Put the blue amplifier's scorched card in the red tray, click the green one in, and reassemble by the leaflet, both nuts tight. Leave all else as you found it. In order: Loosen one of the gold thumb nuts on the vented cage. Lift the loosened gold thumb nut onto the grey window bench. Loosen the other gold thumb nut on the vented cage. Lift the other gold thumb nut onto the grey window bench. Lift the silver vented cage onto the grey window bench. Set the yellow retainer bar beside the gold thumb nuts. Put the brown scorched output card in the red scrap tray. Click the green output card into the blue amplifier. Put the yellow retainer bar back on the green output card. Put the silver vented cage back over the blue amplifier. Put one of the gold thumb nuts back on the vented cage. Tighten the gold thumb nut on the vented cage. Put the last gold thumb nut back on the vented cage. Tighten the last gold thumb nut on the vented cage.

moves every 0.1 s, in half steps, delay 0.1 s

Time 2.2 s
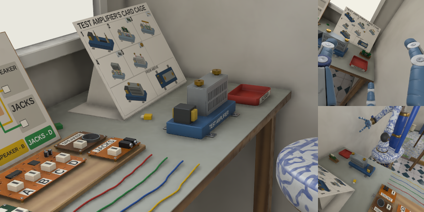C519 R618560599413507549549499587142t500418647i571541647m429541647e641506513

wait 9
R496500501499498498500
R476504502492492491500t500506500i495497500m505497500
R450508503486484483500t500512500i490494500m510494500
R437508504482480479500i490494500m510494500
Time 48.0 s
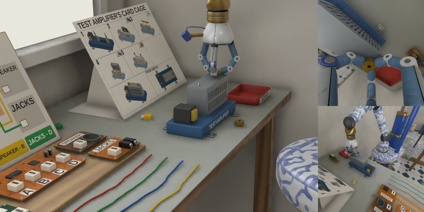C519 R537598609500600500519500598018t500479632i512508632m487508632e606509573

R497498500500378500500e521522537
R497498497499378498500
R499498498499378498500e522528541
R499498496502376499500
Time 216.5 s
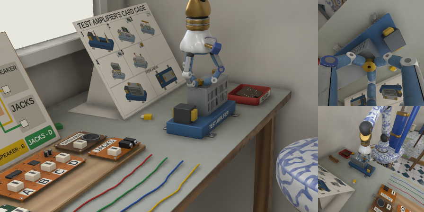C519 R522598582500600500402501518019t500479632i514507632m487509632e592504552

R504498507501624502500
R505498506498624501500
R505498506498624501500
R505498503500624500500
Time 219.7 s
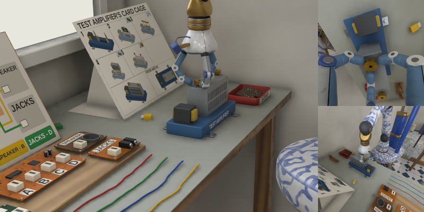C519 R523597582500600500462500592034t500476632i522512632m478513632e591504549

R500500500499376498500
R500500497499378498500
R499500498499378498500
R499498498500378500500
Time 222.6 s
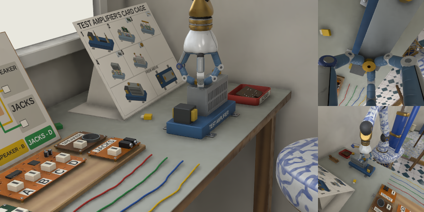C519 R524598581500600500581500442023t500476633i514508633m484509633e597505560

R497500497500600500500t500507497i494497495m509495495
R495500497500620500500t500508496i492496493m511493493
R494498500500624500500i491495493
R496498501500622500500t500508496i490495493m508492493
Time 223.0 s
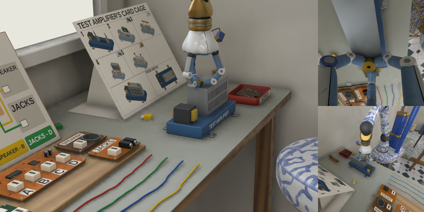C519 R524598581501600500534499406019t500478632i513507632m487509632e595504557

R496498501501624502500
R494498502501624502500
R495498504500624500500
R497498505500622500500
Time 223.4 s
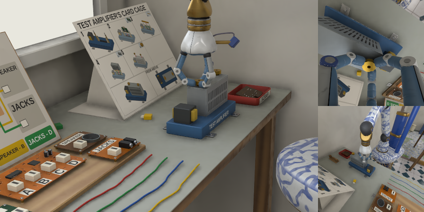C519 R523598581500600500439500421018t500479632i512507632m487509632e594504554

R497498505500622500500
R500498506500624500500
R500498506501624502500
R501498507501626502500
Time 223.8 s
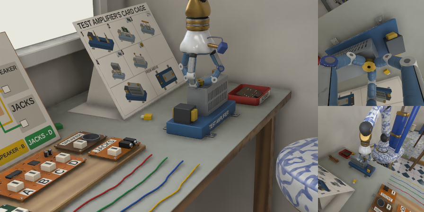C519 R522598581501600499400501498018t500479632i512508632m488509632e592504553

R502498506501622502500
R504498505500622500500
R504496505500624500500m507491494
R505498503501624502500
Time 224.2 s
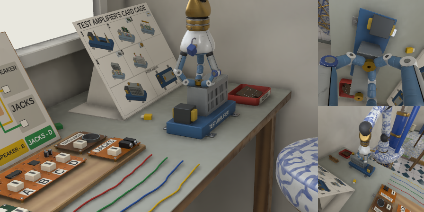C519 R522598582500600500435501576018t500479632i512507632m488509632e591504551

R507498502501624502500
R507496502501624502500
R507498499500624500500
R507498499500622500500
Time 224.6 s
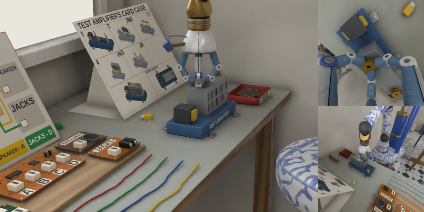C519 R523598583500600500520500598018t500479632i512507632m487509632e590504549

R506498498500622500500
R505498496501624502500
R503498495501626502500
R503496495500626500500
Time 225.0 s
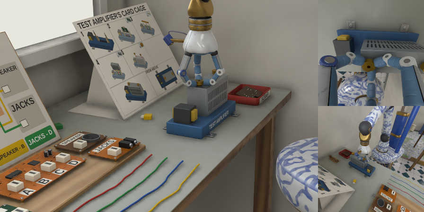C519 R524598583500600500583500556018t500479632i512507632m487509632e590503547

R502496493500616500500
R502498496502574499500
R500498497500528500500
R499498498500504500500
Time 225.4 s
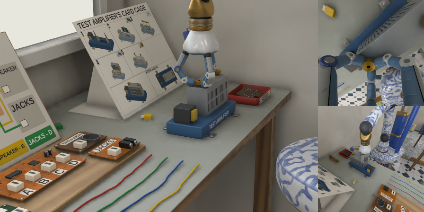C519 R524598582500600500599500483018t500478632i512507632m487508632e590503545

hold
Rt500506496i493496495m506494495
R497496500500498500500t500502499i498499499m502497499
R494496500500494500500t500499500i501500500m499500500
R494498500500484500500t500498500i501500500m499500500
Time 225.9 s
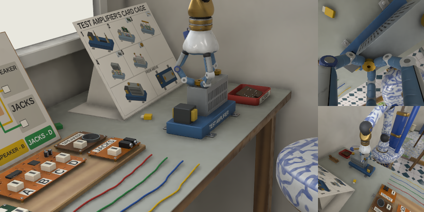C519 R524598582500600500598499482019t500478632i513508633m487509633e589503545

R496498501500470500500t500497500i501500499m498500499
R498500501500434500500t500497500i501500499m498500499
R498500501500398500500t500495500i505501499m494503499
R498500501500380500500t500498500i508502499m494503499
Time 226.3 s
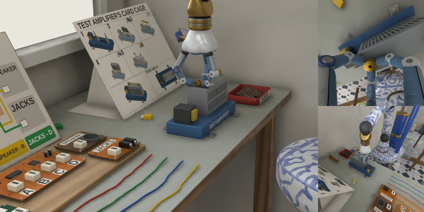C519 R524598582500600500599500517026t500475632i515510633m484510633e589503546

R498500501500376500500t500501500i508503499m494503500
R500500500500376500500i504502500m498501500
R500498500499376498500e507502515
R500498503499376498500
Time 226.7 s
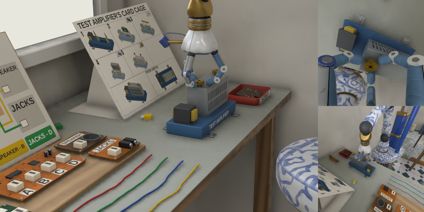C519 R523598582500600500549500587035t500475632i522513632m478513632e590503547

R500500503500376500500i499499500
R499500498500378500500
R499498498500378500500
R498500501499378498500
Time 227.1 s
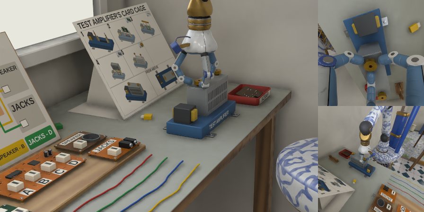C519 R523597582500600500462500593034t500475632i522512632m479513632e591504549

R500500500499378498500
R500500500500376500500
R499498498500376500500
R499498498500376500500
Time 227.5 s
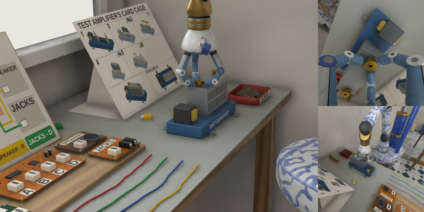C519 R523597582500600500404500529033t500475632i521512632m479513632e592504551

R502500499499378498500
R502500499499378498500
R500500500500376500500
R500500500500376500500
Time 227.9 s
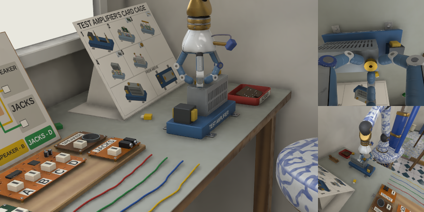C519 R523597582501600499418500443033t500475632i521512632m479513632e593504553

R502500499500378500500
R502498499500378500500
R503498500500378500500
R503500500500376500500e510502521
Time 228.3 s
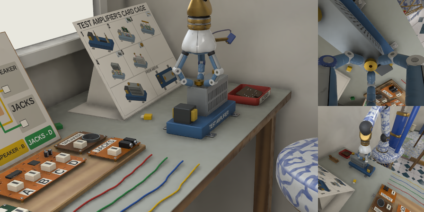C519 R523597581500600500492500400033t500475632i521512632m479513632e594504555

R501500502500376500500
R501500502500376500500
R502500499502384499500
R502500499500426500500
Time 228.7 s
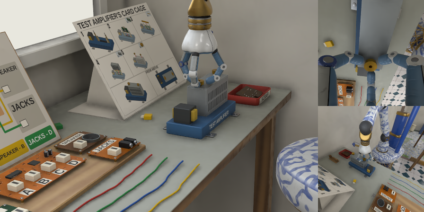C519 R524597582500600500573500432033t500475632i521512632m479513632e596505559

R500498500500472500500
hold
R500500500
Rt500502500i498499500m502499500
R504500499500502500500t500504500i496498500m503497500
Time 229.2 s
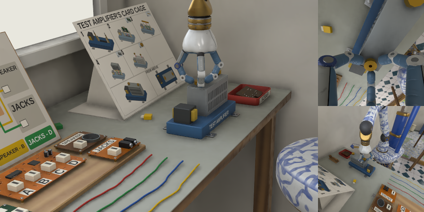C519 R524597582501600500586500449033t500475632i521512632m479513632e597505560

R506500498500504500500t500504500m503497500
R504500499500506500500t500504500i496498500m504498500
R502500499500506500500t500499500i496498501m504498501
Ri496498501m504498501
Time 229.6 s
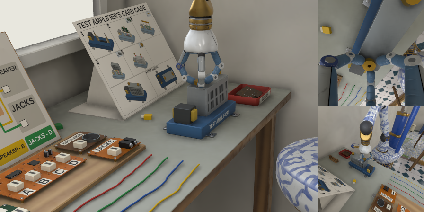C519 R524597581500600500585500447026t500478633i518510632m482510632e597505560

R502500499500506500500i496498500m504498500
R500500500500512500500i495497500m501500500
R500500500500524500500t500501499i499500499m501499499
R499500498500560500500t500506497i494497495m507496495
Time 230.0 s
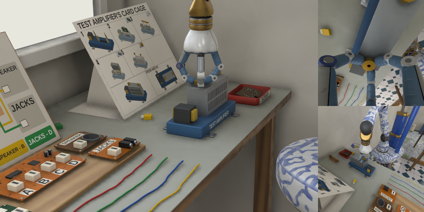C519 R524597581500600500582500443023t500476633i514508633m485509633e597505559

R497500497500598500500t500510495i489494491m512492491
R496498498500620500500t500511495i487493491m513491491
R494498500500622500500t500510495i487493491m512491491
R496498501501624502500t500511494i486492490m513490490
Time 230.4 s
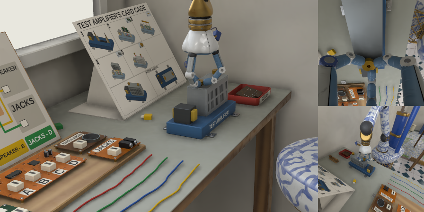C519 R524597581501600500535499406018t500479632i512507631m488509632e595504557

R496498501501624502500t500512493i486491489m513489489
R495498504500626500500
R495498504498624501500m513488489
R497498505501622502500
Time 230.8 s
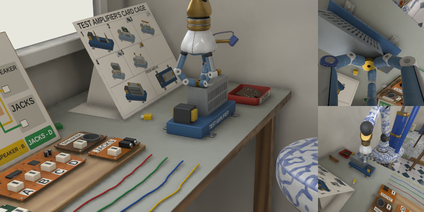C519 R523597581501600500448500415017t500479632i512507631m488509631e593504554

R497498505501622502500
R498498507500624500500
R501498507500620500500
R501498507500602500500
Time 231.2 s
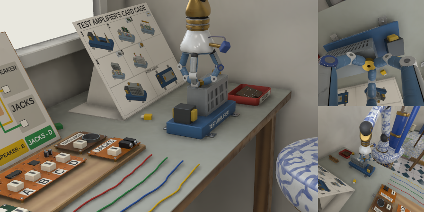C519 R522598581500600500403500476017t500479632i512507631m489509632e592504553

R502498506501582502500i485492489m511488489
R502498506501570502500
R503498503501566502500
R503498503500566500500
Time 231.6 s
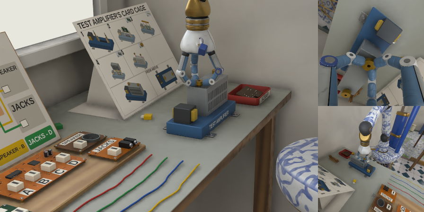C519 R522598582500600500413500549017t500479632i512507631m489509631e591504551

R504498505500566500500
R504498505501568502500
R505498503501568502500
R504498502500566500500m511487490
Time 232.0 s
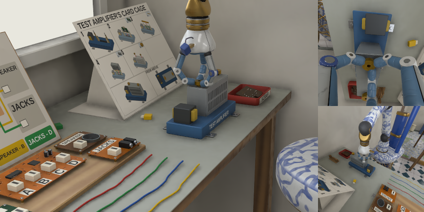C519 R523598583500600500446500584017t500479632i512507631m489509632e590504550

R504498502500566500500
R504498502501566502500
R504498502501568502500
R506498500500568500500
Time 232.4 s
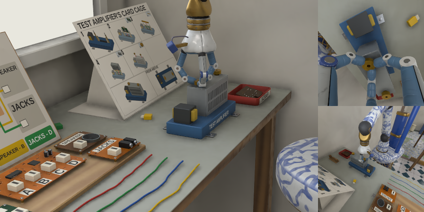C519 R523598583500600500491500600017t500479632i512507631m488508632e590504549

R504498499500566500500
R504498499500566500500
R504498499501568502500i486492490m510487489
R504498499501568502500
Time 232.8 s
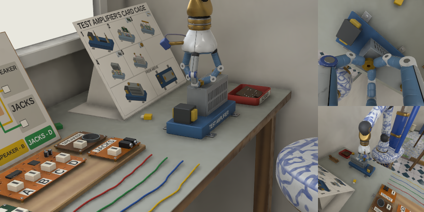C519 R523598583500600500533500594017t500478632i512507631m489508632e590503548

R503498497500568500500
R502498499500568500500
R502498499500566500500
R502498499500568500500t500513492m508485490
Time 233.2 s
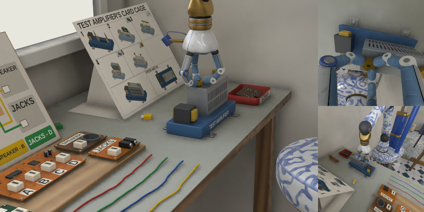C519 R524598583500600500578500563017t500478632i513505632m489509631e590503547

R502498499500566500500
R502498499502552499500
R500500500500500500500i484496490m507484490
hold
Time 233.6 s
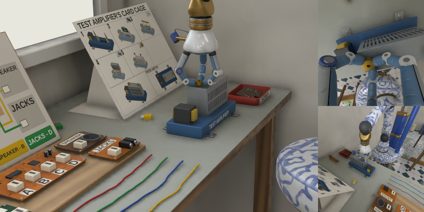C519 R524598582500600500596500528018t500478632i514504632m490510631e590503546

Rt500514491m508482489
hold
hold
R502498496500502500500i486497491m508482489
R500498494500514500500
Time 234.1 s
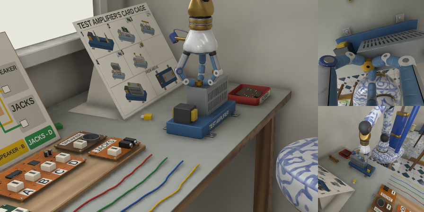C519 R524598583500600500595500531017t500478632i512504631m489510632e590503546

R502498493502530499500
R501498492502548499500
R501498492500560500500i486499491m507481488
R499498490500560500500
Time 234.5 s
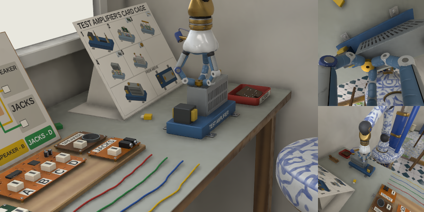C519 R524598583501600500600499506016t500478632i512503631m490511631e590503546

R499498490500552500500
R500500497500498500500i485502492m505479489
hold
R499498498
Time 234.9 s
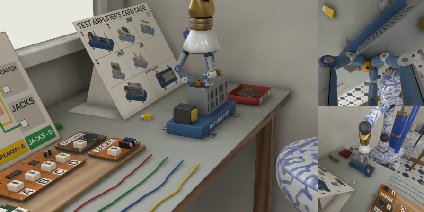C519 R525598583500600500599500489016t500479631i511502631m491511631e590503546

R499498496
Ri486503492
Rt500512493i489500493m508482490
Rt500506497i495500497m505493496
R499496496t500499500i500499500m500499500
Ri501501500m499500500
R500494497t500498500m498500500
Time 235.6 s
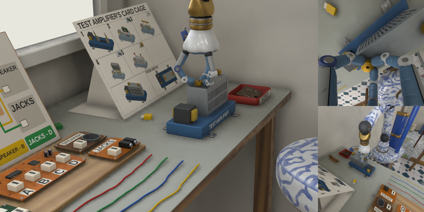C519 R525597583501600500600499490018t500478632i513502632m490513632e589503546

R500488497t500498499i501502499m497500499
R500480497t500496499i502503499m496501499
R499470498500494500500t500491500i512510500m487503500
R500462500500488500500t500489506i516513504m483505504
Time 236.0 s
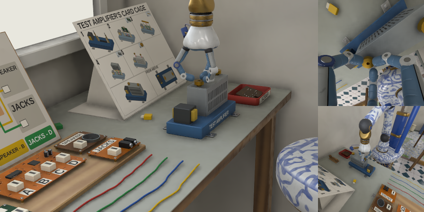C519 R525594582500600500600500491024t500474631i514505631m487513631e590503545

R500450500507474508500t500486512i519513510m481507510
R502438499514460519500t500483514i518512515m482508515
R504432499521452527500t500482510i517510512m483509512
R504430499525448526500t500483504i516510506m484508506
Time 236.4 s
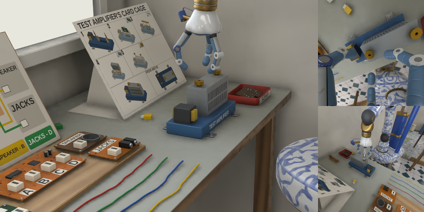C519 R524583582491599505599508513069t500456644i536520643m465522643e597501541

R503430497528448523500t500483501i515509502m484508502
R503430497530450522500t500481500i516510500m484509500
R504430499534450521500t500481500i516510500m483509500
R504430499535452520500t500481499i516510499m483509499
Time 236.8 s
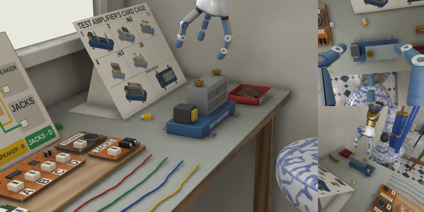C519 R524569582469593518584518550113t500433647i555532647m446532647e612499533

R503434497537456518500t500488499i514508499m486508499
R503438497538460520500
R503448497538468520500i504502500
R503458497535474520500
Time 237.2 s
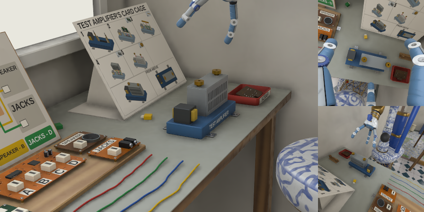C519 R524555582449581529562511578142t500418646i571541646m430541646e626500526

R504468499532480522500
R504476499528486523500
R503484497520492517500
hold
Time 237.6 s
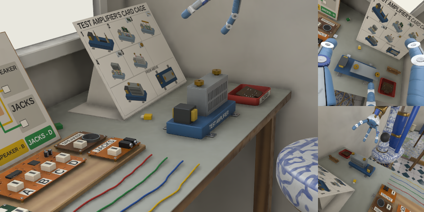C519 R525548582433564538550501586142t500418646i571541647m429541646e638503521

R498498501503500503500
hold
R500500500500500500500
hold
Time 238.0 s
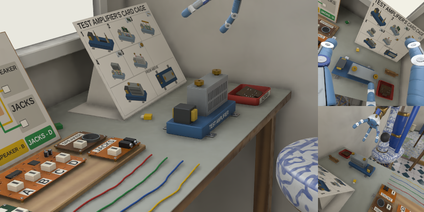C519 R525547582432562539550500587142t500418646i571541647m429541646e639504520

hold
hold
hold
hold
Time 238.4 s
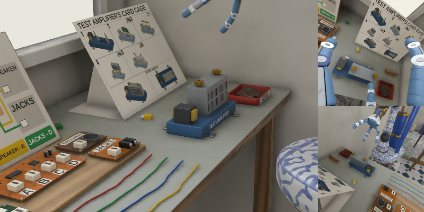C519 R525547582432562539550500587142t500418646i571541647m429541646e639504520

hold
hold
